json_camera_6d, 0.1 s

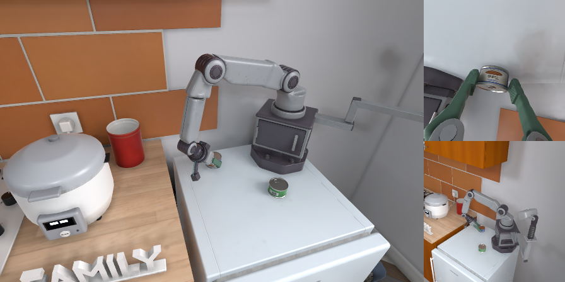R -7 78 939, 33 29 90, -86 -30 41, 58. Camera 627, 2 -83 -56
{"arm": {"position": [-0.007, 0.078, 0.939], "rotation": [-0.383, 0.911, -0.151, -0.864, -0.296, 0.408], "gripper": 0.058}}

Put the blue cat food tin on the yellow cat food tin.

{"arm": {"position": [-0.007, 0.076, 0.937], "rotation": [-0.384, 0.911, -0.152, -0.864, -0.296, 0.408], "gripper": 0.048}}
